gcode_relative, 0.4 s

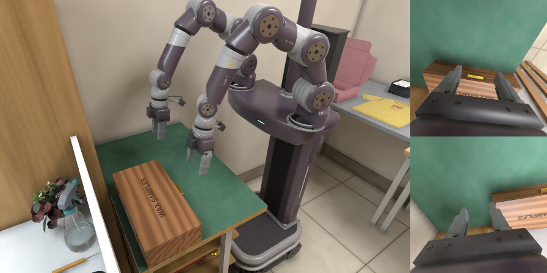R 482 -161 166, 13 0 -99, 0 100 0, 48. L 435 72 149, 18 -1 -98, -1 100 -1, 75. Base. Camera 758 668 710, -43 -72 -55, -86 51 1

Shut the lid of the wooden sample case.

T2 G91 G1 X-10.4 Y0.8 Z12.5
